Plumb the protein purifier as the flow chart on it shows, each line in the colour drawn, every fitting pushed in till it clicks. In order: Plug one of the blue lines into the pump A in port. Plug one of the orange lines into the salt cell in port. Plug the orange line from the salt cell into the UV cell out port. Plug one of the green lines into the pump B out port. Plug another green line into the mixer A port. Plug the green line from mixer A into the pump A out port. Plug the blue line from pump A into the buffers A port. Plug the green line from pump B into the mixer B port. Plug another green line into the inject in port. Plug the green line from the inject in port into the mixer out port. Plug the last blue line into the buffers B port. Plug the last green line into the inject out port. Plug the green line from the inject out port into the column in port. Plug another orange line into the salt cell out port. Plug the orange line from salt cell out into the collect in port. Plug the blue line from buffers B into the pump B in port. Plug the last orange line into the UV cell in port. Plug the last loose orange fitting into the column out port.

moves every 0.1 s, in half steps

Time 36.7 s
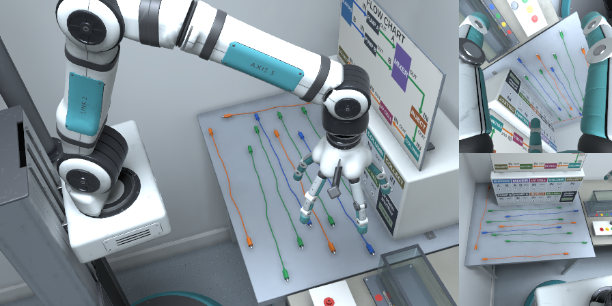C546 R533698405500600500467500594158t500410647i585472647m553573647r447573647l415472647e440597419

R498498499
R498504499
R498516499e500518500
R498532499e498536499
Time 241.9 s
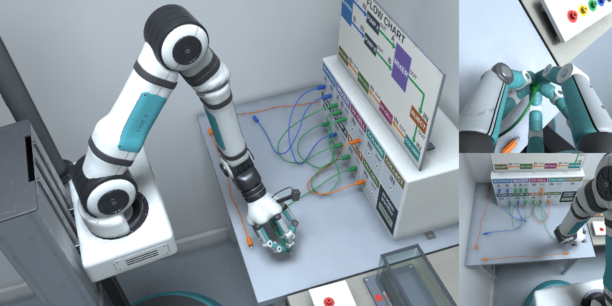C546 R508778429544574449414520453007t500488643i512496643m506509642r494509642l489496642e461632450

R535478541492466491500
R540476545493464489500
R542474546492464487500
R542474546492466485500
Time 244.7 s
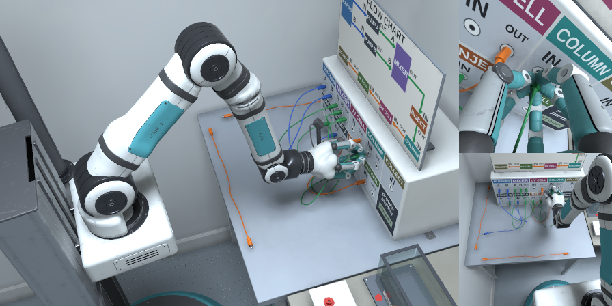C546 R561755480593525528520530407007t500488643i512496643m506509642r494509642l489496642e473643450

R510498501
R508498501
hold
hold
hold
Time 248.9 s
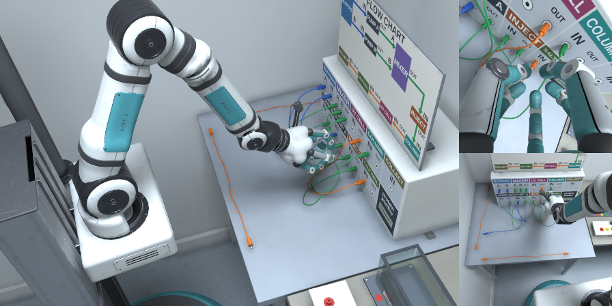C546 R534750481573564525519517403028t500478647i521493646m513518647r487518646l479493647e447622442

R404498529485474514500
R412506542485472514500
R421510554485468514500
R429514561485466512500
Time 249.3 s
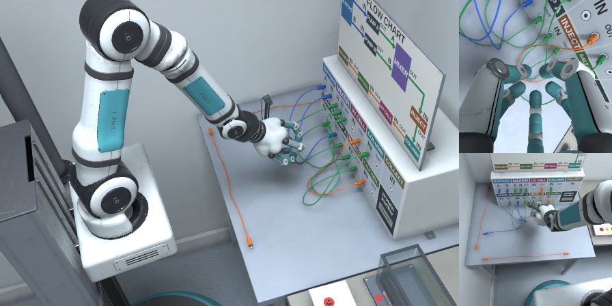C546 R517751490561573531536509407029t500478647i521493646m513518647r487518647l479493647e437618441

R432516564486466510500
R432516566486466510500
R432516566486466510500
R434516565489466509500
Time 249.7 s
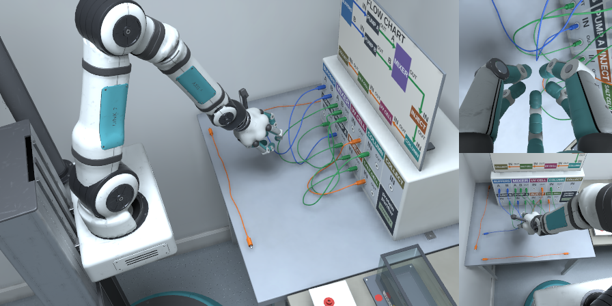C546 R500756507545581537560502420029t500478647i521493646m513518647r487518647l479493647e435618445

R434514565489466509500t500502500i499501500m499498500r501499500l502500500
R432514564487466508500t500502499i498501499m498497499r502498499l503501499
R434514566489466509500t500508497i490504496m493491495r507491495l511503495
R431516568489466509500t500501500i499500500m499499500r500499500l501500500
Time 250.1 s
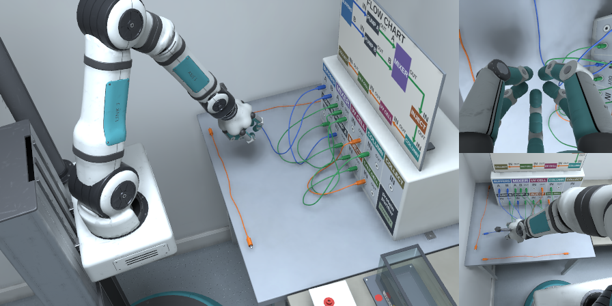C546 R485761521530587538579500438017t500483645i516495644m509513644r491513644l485495644e434620452

R430514570489464509500t500504498i495502497m497495497r503495497l506502497
R430514570489464507500t500497501i503499502m503503502r497503502l496499502
R431516568490464505500t500498501r498503502
R433524562489466507500t500497502
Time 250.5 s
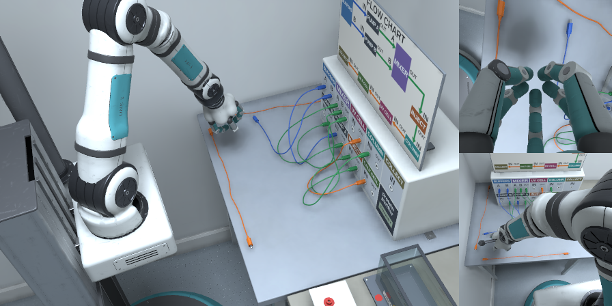C546 R470765536516592536592499462022t500481646i518494646m511515646r489515646l483494646e433623461

R437532555489468509500
R442542546486468510500l499500501
R449548540485470512500
R461548529486474510500
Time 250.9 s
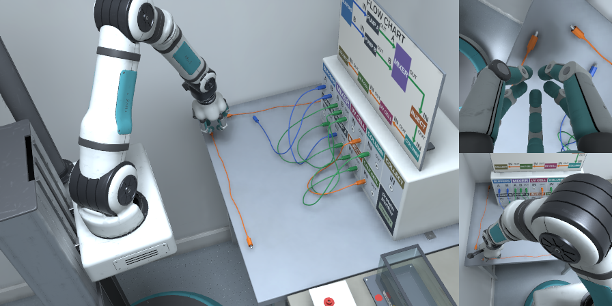C546 R458776546501596527599503484024t500480647i518494646m512515646r488516646l481494647e434631473

R473544518489478509500
R485532508491486508500
R495518503496494505500
R499506497499496502500
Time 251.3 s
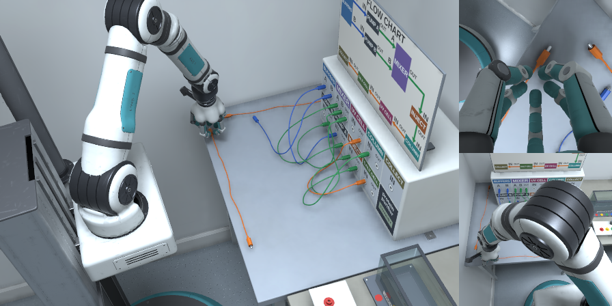C546 R455782548495597522599507492024t500480647i518494646m512516646r488516646l481494647e436637480

hold
R501498498500500500500
hold
hold
hold
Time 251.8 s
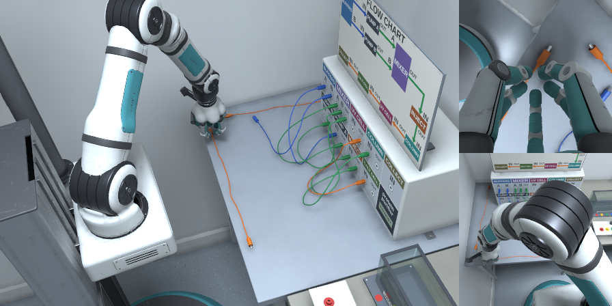C546 R455782548494597522600507493024t500480647i518494646m512516646r488516646l481494647e436638480

hold
R499496497
hold
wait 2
R495512515
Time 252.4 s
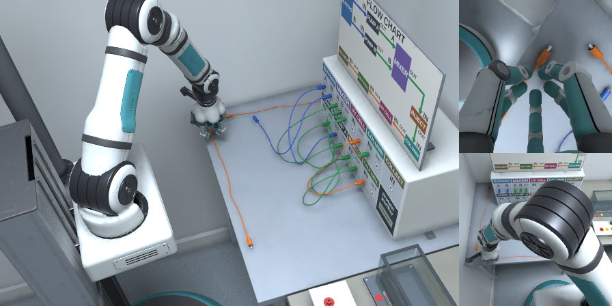C546 R455782548494597522600507493024t500480647i518494646m512516646r488516646l481494647e436637480

R491526533500498500500
R492532529
R495528515500498500500
R497520503
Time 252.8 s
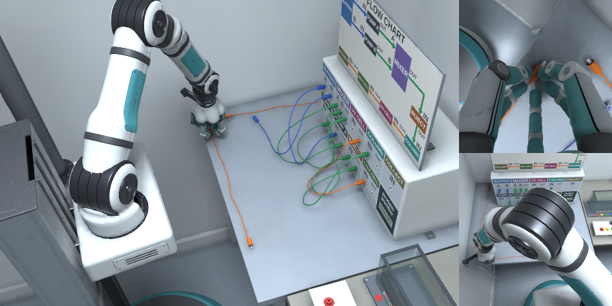C546 R454789554494598521600507494024t500480647i518494646m512516646r488516646l481494647e436643486

R498514499
R499510497
R498508499
R497508501i502499501
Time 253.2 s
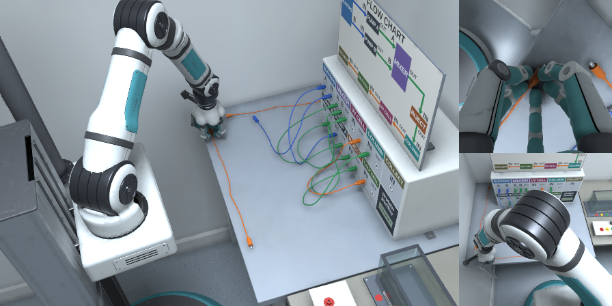C546 R454791554494597522600507495024t500480647i517494645m512516646r488516646l481494647e437645487

R496506505i503499502
R496506505i504499503
R497506503500500500500t500502500m499500501r501499500l502501500
R497500501508500503500t500501499i499500500m499500500r501499499l502501499
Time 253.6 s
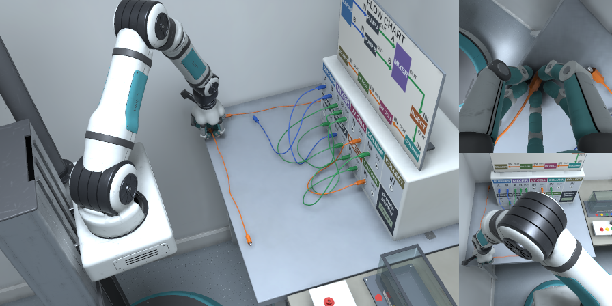C546 R453792556494597522600507495023t500480647i519494646m512516646r489516646l482494647e437646488

R497500497513500504500t500504498i495502497m496495497r504495497l506502497
R500500494518500504500t500505497i492503495m495493495r504493496l507502496
R500500494518500504500t500505498i492503496r504494496l507502496
R500498494518500504500t500504498i493502496m497496497r504494496l507502496
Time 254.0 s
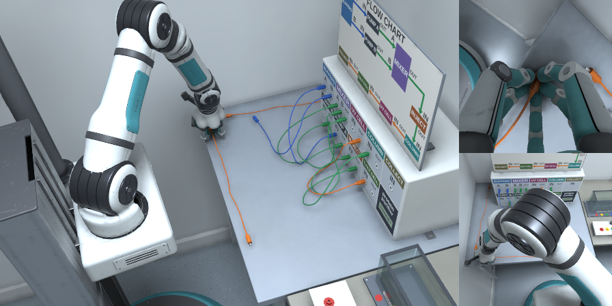C546 R453792556491594533599511496012t500485644i516495644m507511643r492512644l486495644e438645487

R500498494518500504500i494502497
R500498494516500503500m498497499r502496499
R499496496515500505500i496501498r502498499l503502498
R501492496515500505500t500499500i499500500m500499500r500501500l500501500
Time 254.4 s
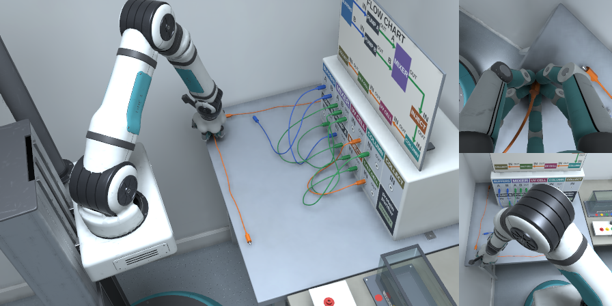C546 R453792555488589544599515497010t500486644i514496643m507510643r492510643l488496643e441645485

R501490496512500502500
R499490497i500500501m499499499l501500500
R499488497504500501500i499501500m499500500r501499500
R499484497506500502500t500501500
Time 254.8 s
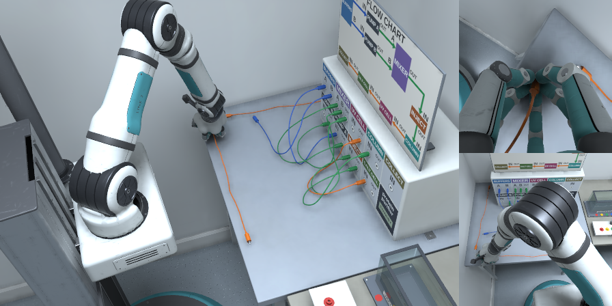C546 R453790555487586549599516498012t500485644i514495644m508511643r492511643l487496644e442644484

R499476496510500501500l502501499
R499466496516500503500i498500499m499499499r501498499
R501470496514500503500
R501486496l503501499
